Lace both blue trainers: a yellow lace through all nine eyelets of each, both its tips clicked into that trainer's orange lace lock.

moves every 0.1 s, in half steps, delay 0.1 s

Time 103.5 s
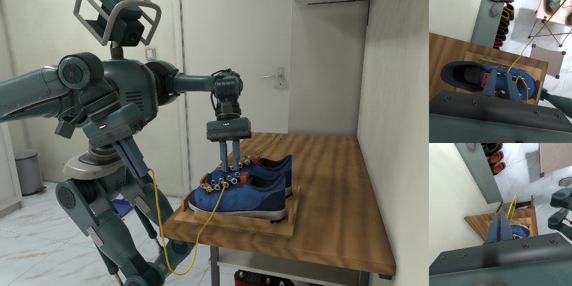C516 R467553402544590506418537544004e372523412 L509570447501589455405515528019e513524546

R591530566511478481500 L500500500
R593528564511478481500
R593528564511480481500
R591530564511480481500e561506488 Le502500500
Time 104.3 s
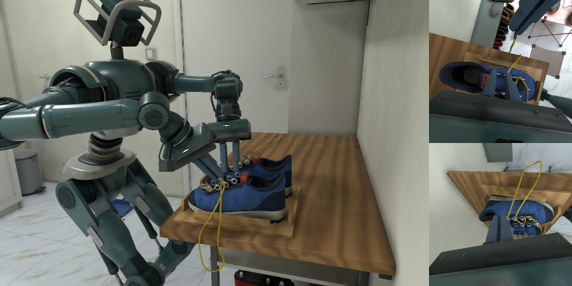C516 R503565428559574532419552528004e397528406 L509570447501589455405515528019e513524546

R522524551500498496500
R513518537
R505512520
hold
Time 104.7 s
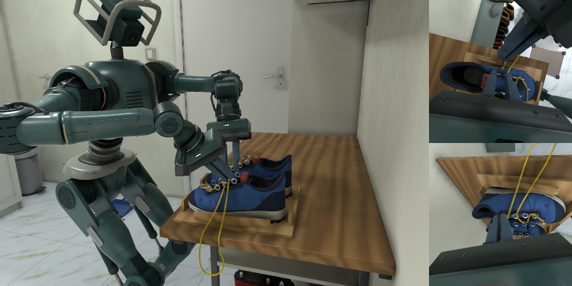C516 R507569436559574533420553527004e400529406 L509570447501589455405515528019e513524546

hold
hold
hold
hold
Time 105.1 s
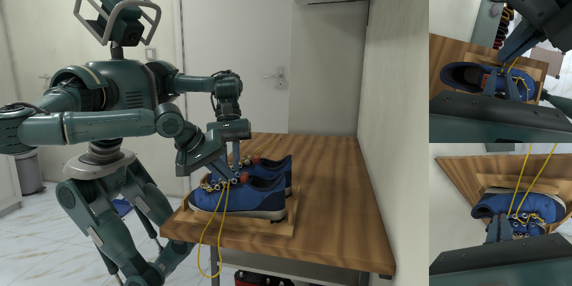C516 R507569436559574532420553527004e400529406 L509570447501589455405515528019e513524546

R500498498
hold
hold
hold
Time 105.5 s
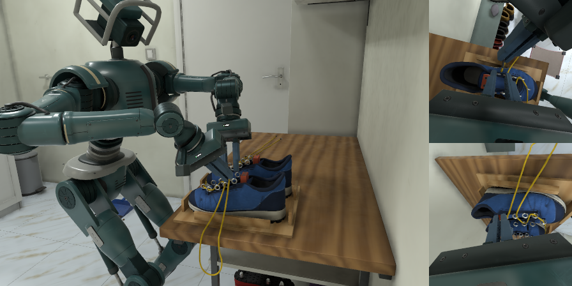C516 R507569436559574532420553527004e400529406 L509570447501589455405515528019e513524546

hold
hold
hold
hold
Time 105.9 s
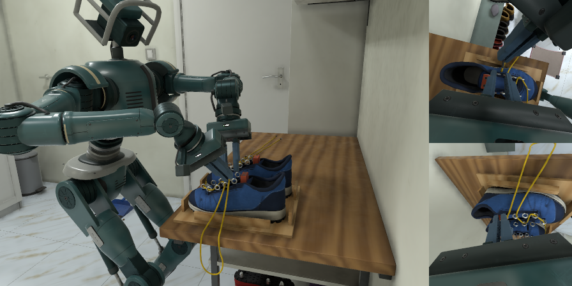C516 R507569436559574532420553527004e400529406 L509570447501589455405515528019e513524546

hold
hold
hold
hold
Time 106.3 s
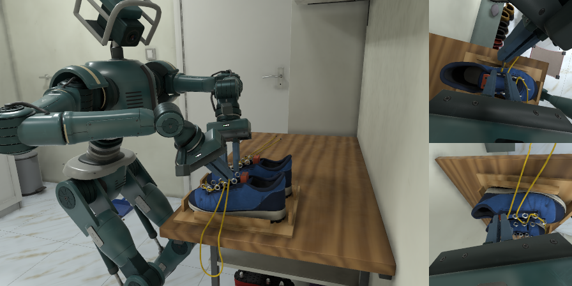C516 R507569436559574532420553527004e400529406 L509570447501589455405515528019e513524546

hold
hold
hold
hold
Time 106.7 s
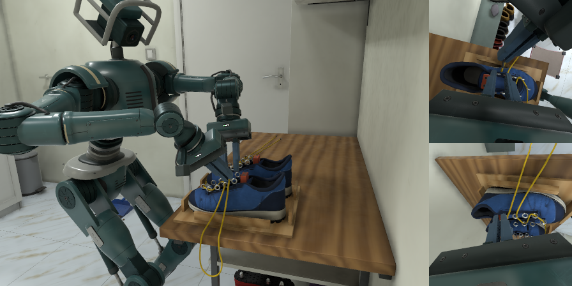C516 R507569436559574532420553527004e400529406 L509570447501589455405515528019e513524546

hold
hold
hold
L497498492502500500500
L495498484
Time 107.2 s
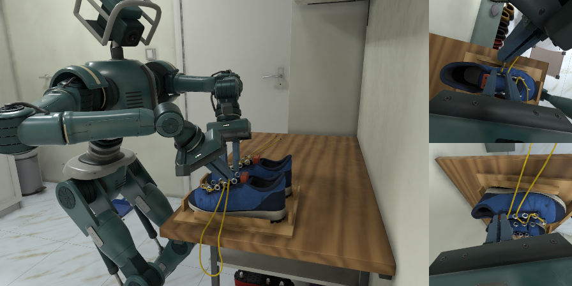C516 R507569436559574532420553527004e400529406 L509570446501589455405515528019e512524545

L495498482
L497498488
L498498494
hold
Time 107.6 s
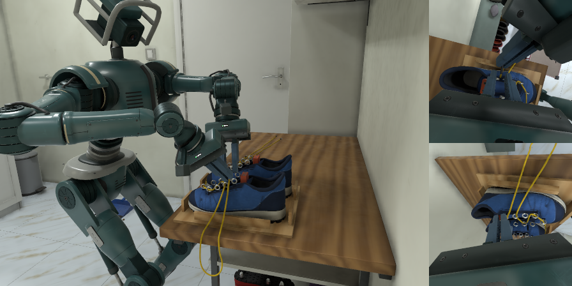C516 R507569436559574532420553527004e400529406 L508570444501590456405515528019e511524543

hold
L500500500500500500482
hold
hold
hold
